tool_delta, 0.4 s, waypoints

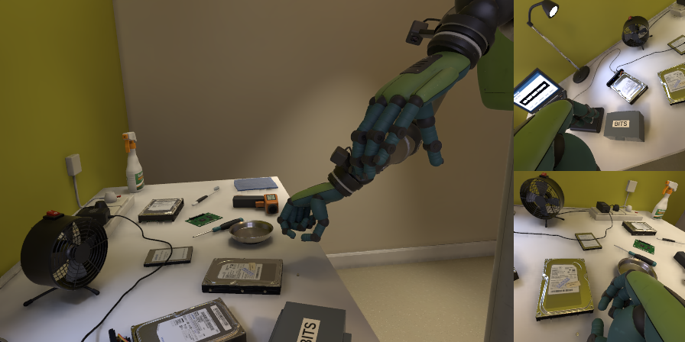R 69 311 656, -27 91 -31, -80 -3 60, 4, tips 18 32 106, 18 60 108, 6 43 74, -10 40 66, -21 39 60. L 178 105 445, 0 100 0, 96 0 27, 96, tips 15 12 123, 21 -106 124, 4 -106 125, -13 -107 122, -28 -104 102. Camera 373, -1 24 97, 100 4 0

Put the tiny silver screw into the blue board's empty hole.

R499487538498505510501t500500500i500501500m500500500r500500500l500500500 L500500500500500500500
